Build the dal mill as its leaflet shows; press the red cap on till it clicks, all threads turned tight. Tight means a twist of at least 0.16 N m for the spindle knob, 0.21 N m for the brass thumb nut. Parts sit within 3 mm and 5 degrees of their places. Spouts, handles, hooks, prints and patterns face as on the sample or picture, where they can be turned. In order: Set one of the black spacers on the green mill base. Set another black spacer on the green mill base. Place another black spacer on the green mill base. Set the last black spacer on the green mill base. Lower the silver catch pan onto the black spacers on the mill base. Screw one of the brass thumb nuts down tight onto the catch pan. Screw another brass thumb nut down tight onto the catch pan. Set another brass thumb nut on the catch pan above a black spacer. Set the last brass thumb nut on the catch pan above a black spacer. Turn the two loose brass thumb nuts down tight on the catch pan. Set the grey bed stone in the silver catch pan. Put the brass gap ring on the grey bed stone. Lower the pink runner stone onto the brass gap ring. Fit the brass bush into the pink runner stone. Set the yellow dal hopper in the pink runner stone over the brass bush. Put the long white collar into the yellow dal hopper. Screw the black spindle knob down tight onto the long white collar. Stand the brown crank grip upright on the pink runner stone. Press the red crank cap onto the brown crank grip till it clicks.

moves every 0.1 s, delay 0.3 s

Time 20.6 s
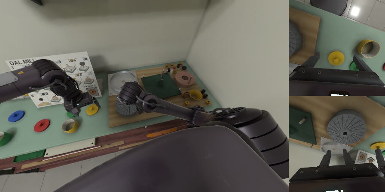C554 R479608340481576562422527444039e567611300 L421628316500600500409500458110e387536254 E475554

R505472546511500495500e490491514
R507472545510501495500e489491513
R508473541508502495500
R506483524505501497500
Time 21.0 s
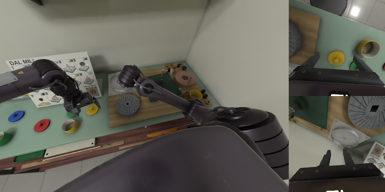C554 R480596362486566574426542448039e563607307 L421628316500600500409500458110e387536254 E475554

R503494507
hold
hold
hold
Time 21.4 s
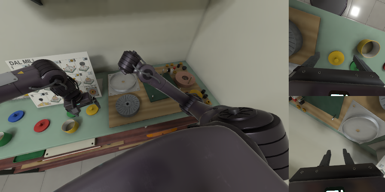C554 R482589374490561579427550452039e561604310 L421628315500600500409500458110e387536254 E475554

hold
hold
R500500498
hold
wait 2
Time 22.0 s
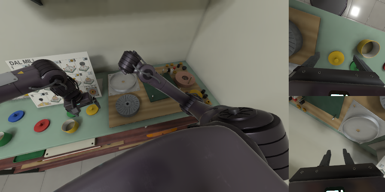C554 R482589374490561579427550453039e562604311 L421628316500600500409500458110e387536254 E475554

R500499499
R497498501502497498500
R491497503504493495500
R485496506507490491500
R479496508510486488500
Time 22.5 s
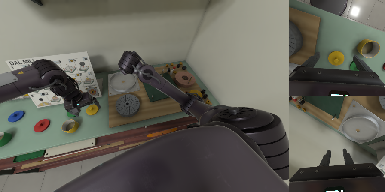C554 R482589373490561579427550453039e562604311 L421628316500600500409500458110e387536254 E475554

R474496510512481484500
R472498511514478481500
R470501512516476477500e506475518
R472506514517474473500
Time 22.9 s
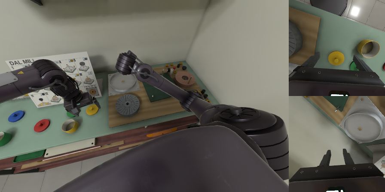C554 R475588376485554583443564448039e562601314 L421628316500600500409500458110e387536254 E475554

R476511517518472470500
R483518520517472467500
R493525524516472464500e511465515
R506531528515473462500e513463513
